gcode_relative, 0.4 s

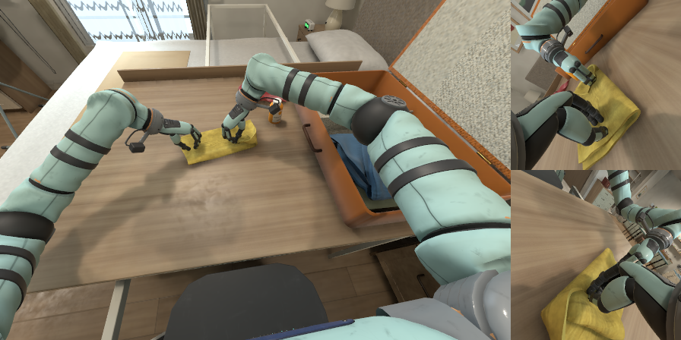R 559 -18 22, 1 -5 -100, -34 94 -5, 0, tips 12 40 101, 18 44 104, 4 45 103. L 549 124 18, 3 -8 -100, -33 94 -8, 10, tips 14 -30 104, 17 -50 105, 4 -55 105. Base. Head -9 46. Camera 170 -12 429, 54 -10 -84, -15 -99 3

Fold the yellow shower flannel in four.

T1 G91 G1 X12.5 Y-12.5 Z-0.4 A0.5 B0.1 C-6.4 S0.5
T2 G91 G1 X-1.8 Y29.4 Z-0.1 A1.1 B0.2 C-3.8 S12.8
